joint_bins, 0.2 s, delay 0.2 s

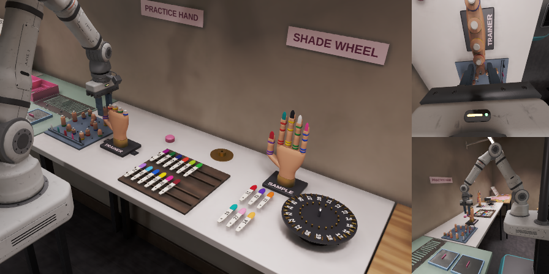R joints -17 23 116 0 40 -73, 503 137 932, 1 0 -100, -100 -1 -1, 31. Torso joints 491. Base. Camera -357 -896 1558, 72 49 -49, 58 -82 4

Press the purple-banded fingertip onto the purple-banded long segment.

125 121 120 128 143 129 71 128 128 128 128
